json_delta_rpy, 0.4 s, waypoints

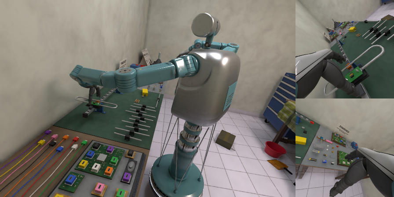R 414 -401 1085, 0 0 -100, 100 0 0, 96, tips 15 -12 123, 21 106 124, 4 106 125. L 487 487 915, -1 -5 -100, -52 85 -4, 94, tips 16 9 124, 24 -99 126, 6 -102 125. Base. Camera -285 946 1376, 55 -71 -44, -74 -66 14

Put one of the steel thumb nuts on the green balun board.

{"right": {"position": {"x": -0.2, "y": -0.1, "z": 0.1}, "rotation": {"roll": 0.0, "pitch": -0.2, "yaw": 0.0}}, "left": {"position": {"x": 3.0, "y": -63.5, "z": 15.5}, "rotation": {"roll": 0.6, "pitch": 0.5, "yaw": 15.6}, "grip": 0.57, "thumb": {"thumb_x": -0.9, "thumb_y": -22.0, "thumb_z": 0.7}, "index": {"index_x": 0.0, "index_y": 19.2, "index_z": -0.3}, "middle": {"middle_x": 0.0, "middle_y": 20.6, "middle_z": 0.0}}}
